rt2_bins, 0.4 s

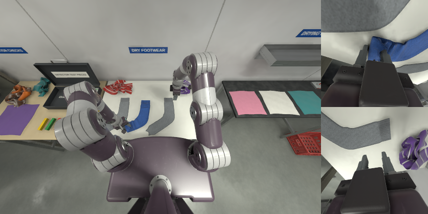R 504 -113 1000, 0 0 -100, 100 -4 0, 42. L 297 269 878, 9 -17 -98, 47 -86 19, 40. Base. Head 0 60. Camera 9 1 1690, 50 0 -87, 0 -100 0

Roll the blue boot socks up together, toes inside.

0 128 128 128 128 128 128 141 129 126 128 122 124 128 175 128 128 128 128 128
